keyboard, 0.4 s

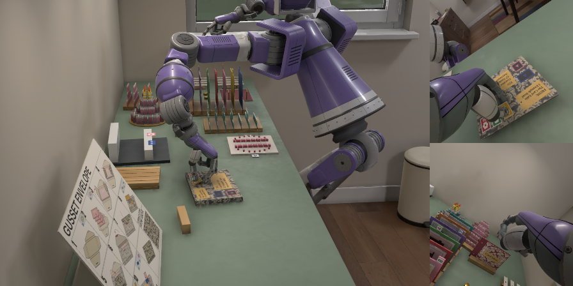R 4 459 2324, -35 94 -2, -94 -35 -7, 0, tips 33 78 94, 28 110 121, 5 40 64, -10 38 59. L -49 693 1445, -19 98 -4, -96 -19 -20, 9, tips 15 -35 124, 23 -59 126, 6 -59 126, -10 -40 66. Base. Camera 730, 0 37 93, 100 1 0

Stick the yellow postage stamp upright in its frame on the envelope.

L> f3 i2 e1 l10 x1
